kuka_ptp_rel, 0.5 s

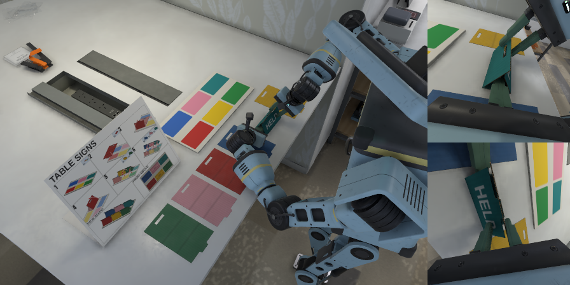R joints 96 55 -118 131 38 -72 11, 396 -252 48, 51 -9 -86, 85 -15 51, 28. L joints 40 -4 -39 70 72 -69 113, 420 -159 15, -13 -87 -48, -99 15 0, 0. Torso joints 519. Base. Camera 163 835 1141, 27 -58 -77, -90 -43 0

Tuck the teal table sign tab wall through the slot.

R: PTP_REL {A1 0.16, A2 0.09, A3 0.09, A4 0.58, A5 0.20, A6 -0.66, A7 0.09}
R: GRIP(17.3)
L: PTP_REL {A1 -0.05, A2 0.03, A3 -0.02, A4 0.12, A5 -0.03, A6 0.00, A7 0.06}
